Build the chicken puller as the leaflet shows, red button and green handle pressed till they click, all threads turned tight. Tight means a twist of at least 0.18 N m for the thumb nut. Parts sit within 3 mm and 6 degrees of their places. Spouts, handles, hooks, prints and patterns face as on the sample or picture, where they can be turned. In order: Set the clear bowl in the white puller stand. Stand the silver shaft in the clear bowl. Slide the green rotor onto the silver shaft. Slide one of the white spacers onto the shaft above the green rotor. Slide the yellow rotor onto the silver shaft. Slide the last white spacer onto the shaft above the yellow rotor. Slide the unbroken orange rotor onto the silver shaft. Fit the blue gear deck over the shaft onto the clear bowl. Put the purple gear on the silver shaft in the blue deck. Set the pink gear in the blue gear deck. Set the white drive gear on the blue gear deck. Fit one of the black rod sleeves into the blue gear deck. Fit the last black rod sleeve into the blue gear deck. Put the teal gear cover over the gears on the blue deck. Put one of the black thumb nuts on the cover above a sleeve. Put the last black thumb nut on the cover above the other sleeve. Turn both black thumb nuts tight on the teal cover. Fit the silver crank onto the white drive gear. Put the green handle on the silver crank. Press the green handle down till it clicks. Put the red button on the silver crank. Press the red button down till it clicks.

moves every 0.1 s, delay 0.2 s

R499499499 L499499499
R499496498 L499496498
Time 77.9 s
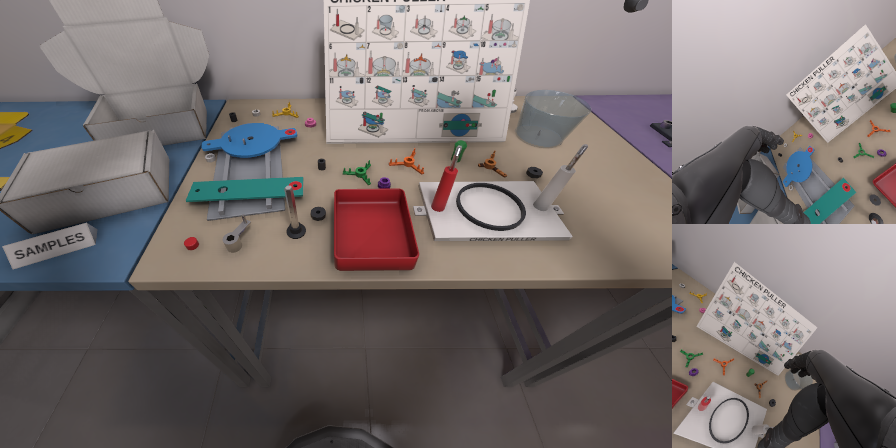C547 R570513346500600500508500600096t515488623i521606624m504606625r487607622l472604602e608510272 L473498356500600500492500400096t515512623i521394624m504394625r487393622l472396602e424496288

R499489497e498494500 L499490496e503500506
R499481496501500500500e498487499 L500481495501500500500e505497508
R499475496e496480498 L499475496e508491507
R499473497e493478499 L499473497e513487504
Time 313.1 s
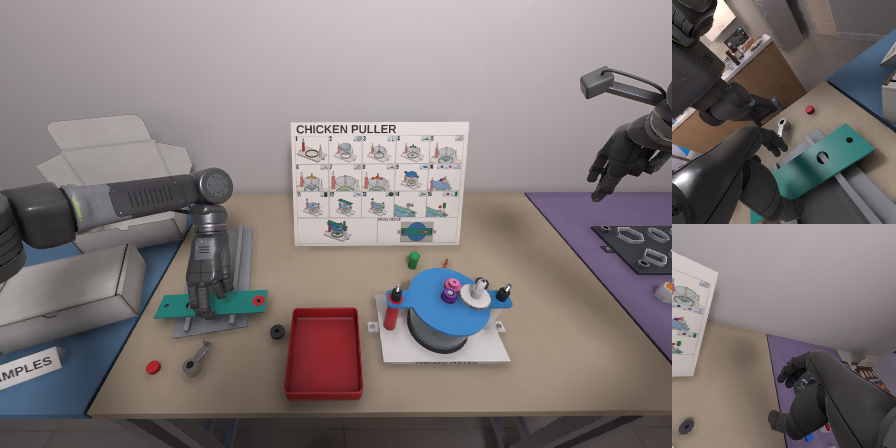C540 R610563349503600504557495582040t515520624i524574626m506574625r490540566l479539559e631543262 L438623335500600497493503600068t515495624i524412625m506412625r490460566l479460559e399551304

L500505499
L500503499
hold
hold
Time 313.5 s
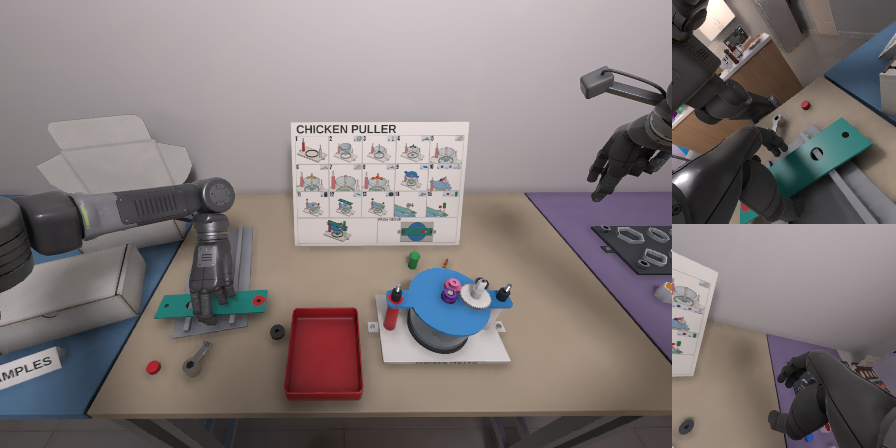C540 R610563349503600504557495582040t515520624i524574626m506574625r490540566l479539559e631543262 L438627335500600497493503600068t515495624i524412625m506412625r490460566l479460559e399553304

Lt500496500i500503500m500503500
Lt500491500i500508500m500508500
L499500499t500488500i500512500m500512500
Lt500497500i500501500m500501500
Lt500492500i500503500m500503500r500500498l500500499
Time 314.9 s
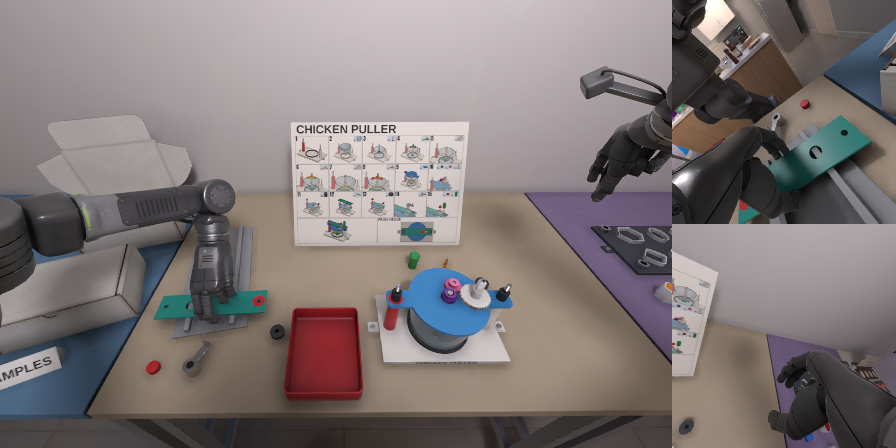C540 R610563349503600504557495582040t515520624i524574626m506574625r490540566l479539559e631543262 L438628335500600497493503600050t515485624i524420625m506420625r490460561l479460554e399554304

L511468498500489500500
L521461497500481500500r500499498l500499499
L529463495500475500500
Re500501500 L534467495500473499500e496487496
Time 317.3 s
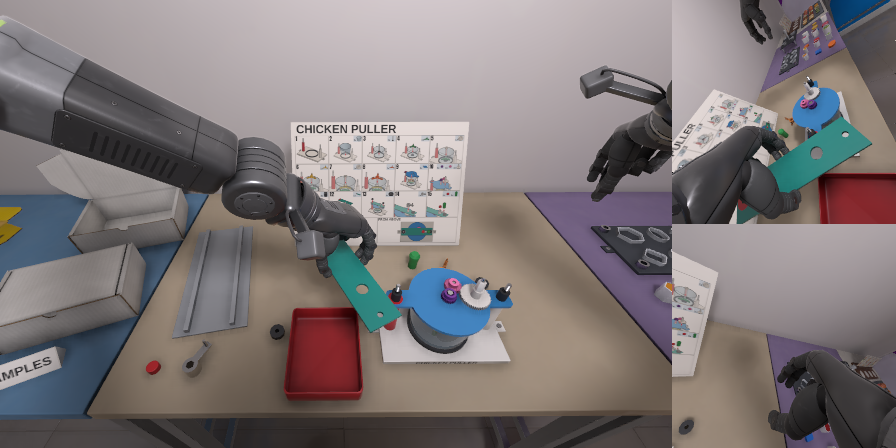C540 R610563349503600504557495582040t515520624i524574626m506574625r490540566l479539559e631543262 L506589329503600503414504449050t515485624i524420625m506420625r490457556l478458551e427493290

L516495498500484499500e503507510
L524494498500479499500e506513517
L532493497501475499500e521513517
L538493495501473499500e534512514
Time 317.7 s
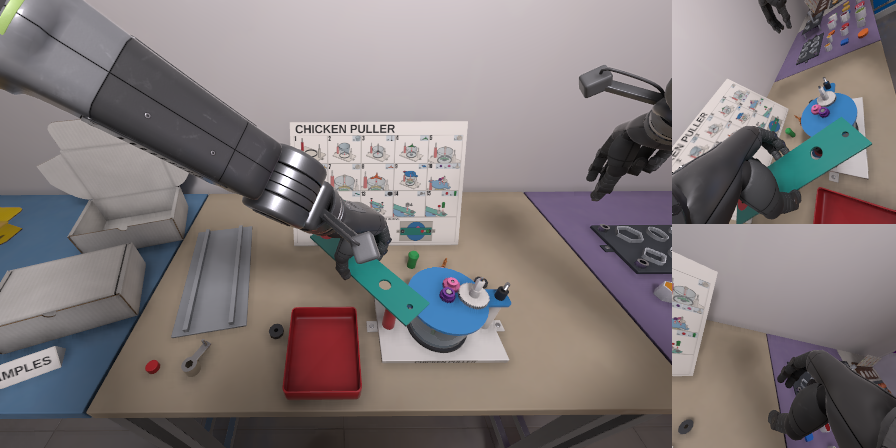C540 R609563350503600504557495582040t515520624i524574626m506574625r490540566l479539559e631543263 L512587328502600503427503432050t515485624i524420625m506420625r490457556l478458551e439488287

L541494494501472499500e542514513
L542496494500472499500e546520515
L543498494500472499500e550528517
L543503495500474500500e552536516
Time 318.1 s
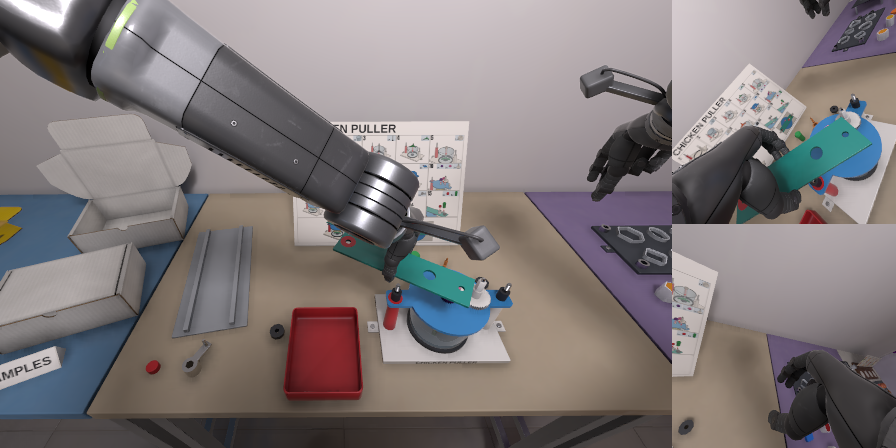C540 R610563349503600504557495582040t515520624i524574626m506574625r490540566l479539559e631543262 L528585327501600504457505410050t515485624i524420625m506420625r490457556l478458551e451493293

L540508494500478500500e550540513
L526511495501486500500e534534511
L511511497501493500500e517525509
L501507499e506517508
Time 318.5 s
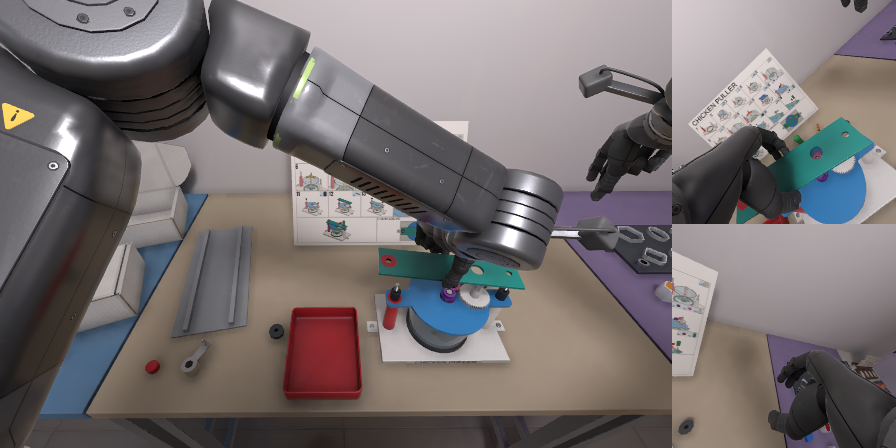C540 R609563349503600504557495582040t515520624i524574626m506574625r490540566l479539559e630543262 L546586324500600504494504400050t515485624i524420625m506420625r490457556l478458551e471507300

L498504500500499499500e501511506
Le501504502
hold
hold
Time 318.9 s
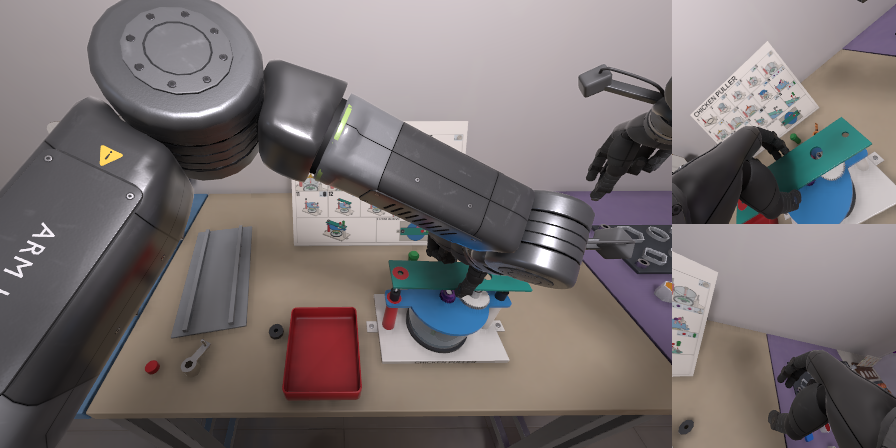C540 R609563349503600504557495582040t515520624i524574626m506574625r490540566l479539559e630543263 L549590324500600505501505400050t515485624i524420625m506420625r490457556l478458551e475515303

hold
hold
hold
hold
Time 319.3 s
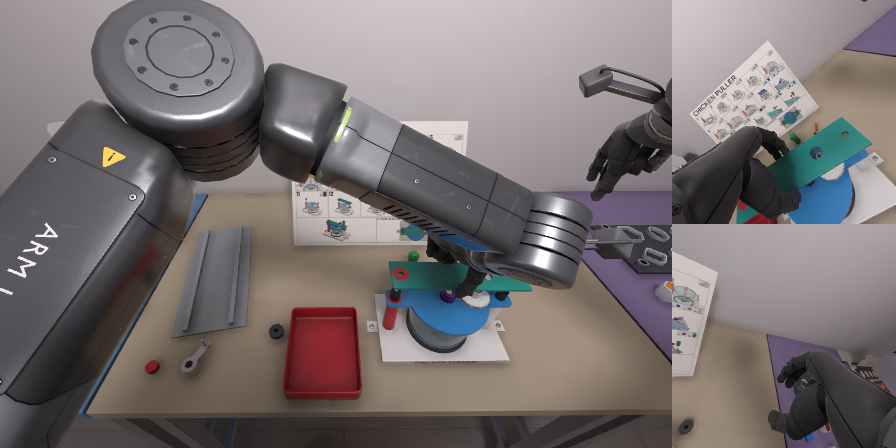C540 R609563349503600504557495582040t515520624i524574626m506574625r490540566l479539559e630543262 L549590324500600505501505400050t515485624i524420625m506420625r490457556l478458551e475515304

Lt500482497m500508499
hold
L498498499
hold
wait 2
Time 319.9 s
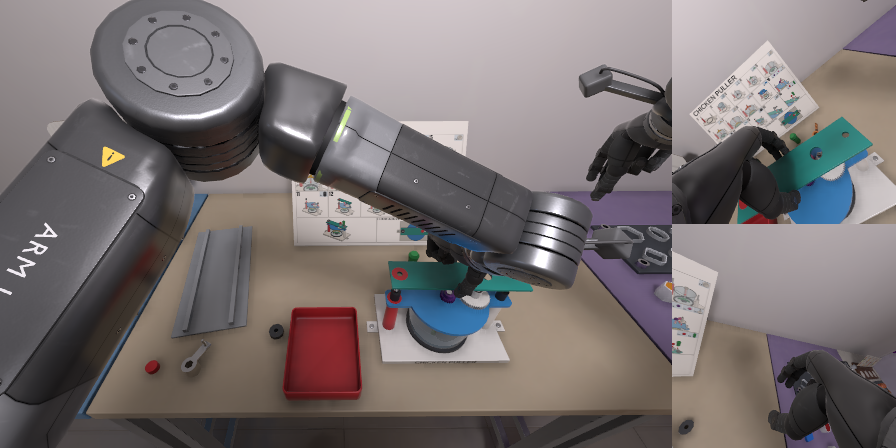C540 R609563349503600504557495582040t515520624i524574626m506574625r490540566l479539559e630543263 L549590324500600505501505400050t514485624i524420625m506420625r490457556l478458551e475515304

L499499499e502505502
L499500499501499500500e501510505
L499500499501498499500e501510505
L499501500500498499500e501509504
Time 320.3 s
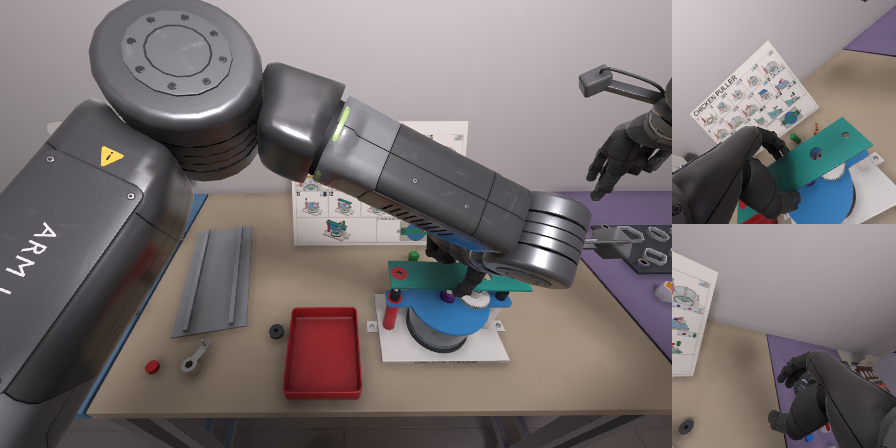C540 R609563349503600504557495582040t515520624i524574626m506574625r490540566l479539559e630543263 L549590324500600505501505400050t514485624i524420625m506420625r490457556l478458551e475515304

L499503500e501509504
L499504499t502483497e501511505
L499506499e501512505
L499508499e501513505
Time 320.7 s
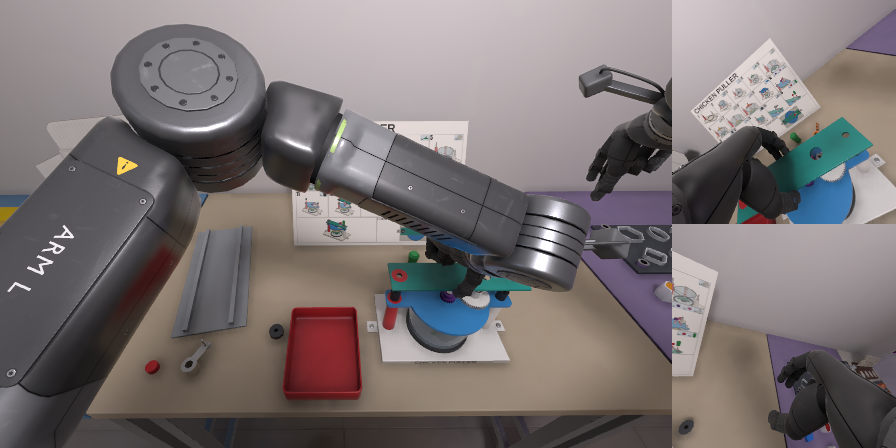C540 R609563349503600504557495582040t515520624i524574626m506574625r490540566l479539559e630543262 L549592325501600505503505400050t514485624i524420625m506420625r490457556l478458551e474521307

L498507499e500513505
L498504498e500513505
L499503499e501512504
L499503499e501510503
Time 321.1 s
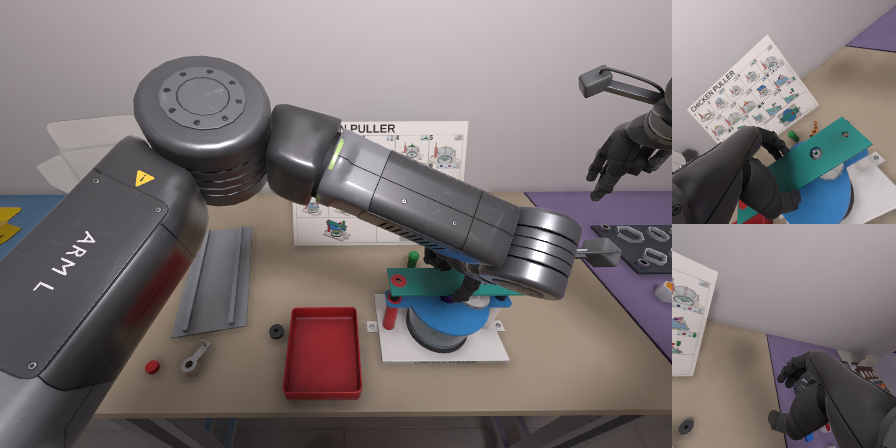C540 R609563349503600504557495582040t515520624i524574626m506574625r490540566l479539559e630543262 L549595324501600505503505400050t515485624i524420625m506420625r490457556l478458551e474525308

L499503499e501510503
L499503499e501511503
L499503499e501511503
L499503499e500511503
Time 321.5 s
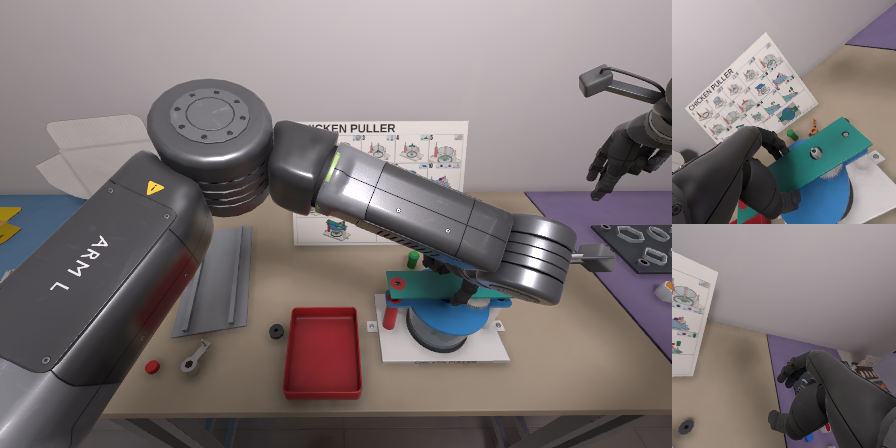C540 R609563349503600504557495582040t515520624i524574626m506574625r490540566l479539559e630543262 L549597324501600505503505400050t515485624i524420625m506420625r490457556l478458551e474529310

L499501499e500508502
Le502503500
hold
Lt503483497i498510499
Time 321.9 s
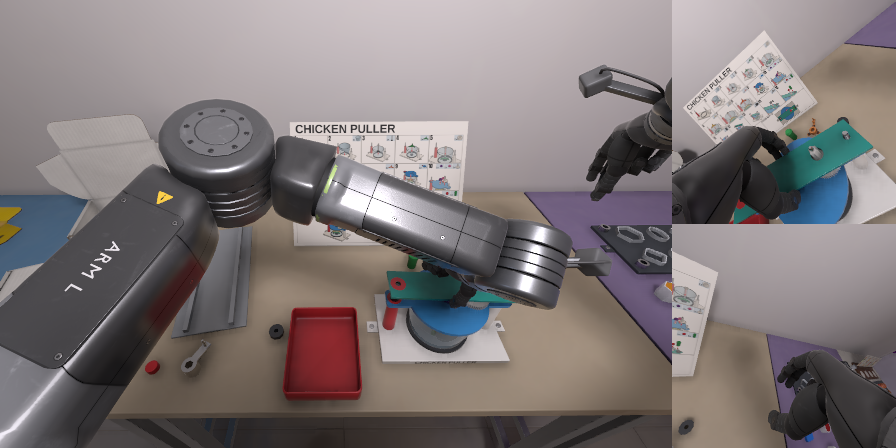C540 R609563349503600504557495582040t515520624i524574626m506574625r490540566l479539559e630543262 L549598324501600505503505400050t515485624i524420625m506420625r490457556l478458551e473533311

hold
hold
hold
hold
L499500499e503504500
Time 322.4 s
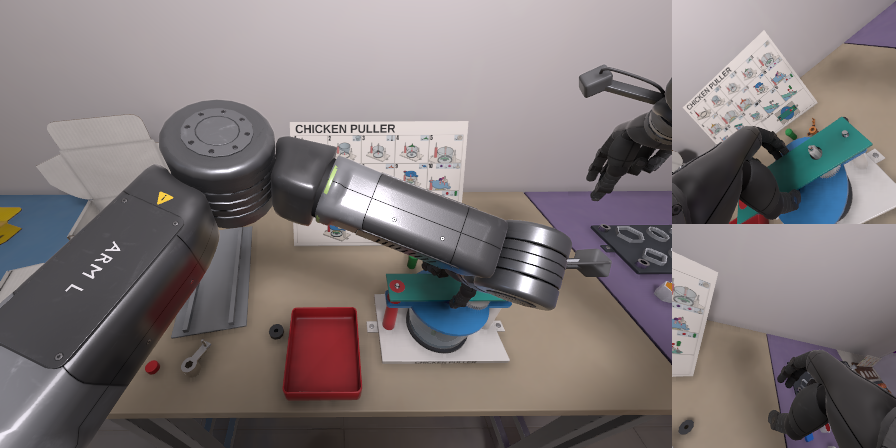C540 R609563349503600504557495582040t515520624i524574626m506574625r490540566l479539559e630543262 L549598324501600505503505400050t515485624i523420625m506420625r490457556l478458551e473533311

L499502499501499501500e503509501
L499502498e502513502
L499501498e500510502
L499501499e499509502
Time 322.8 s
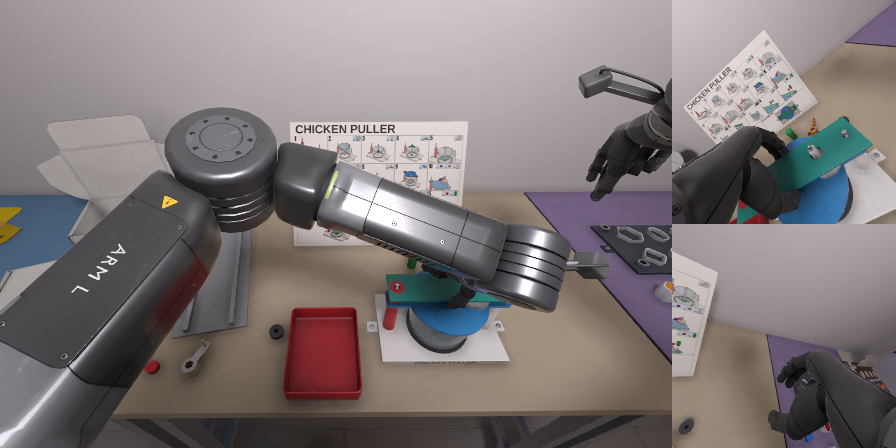C540 R609563349503600504557495582040t515520624i524574626m506574625r490540566l479539559e630543262 L549599325500600506503506400050t515485624i523420625m506420625r490457556l478458551e474535312

L498500500e499509502
L498501499e500511502
L498500498e501510501
L498502498e501511501
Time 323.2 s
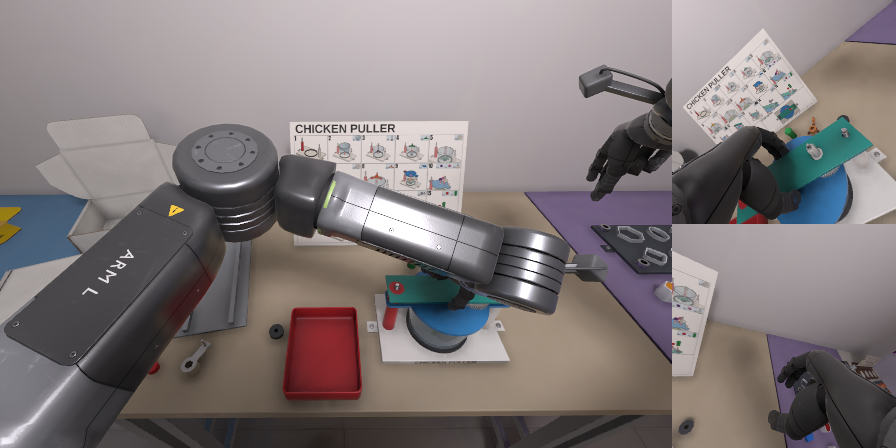C540 R609563349503600504557495582040t515520624i524574626m506574625r490540566l479539559e630543262 L549600325500600506503506400050t515485624i523420625m506420625r490457556l478458551e473539313

L499503499e501511501
Le502507500
hold
hold
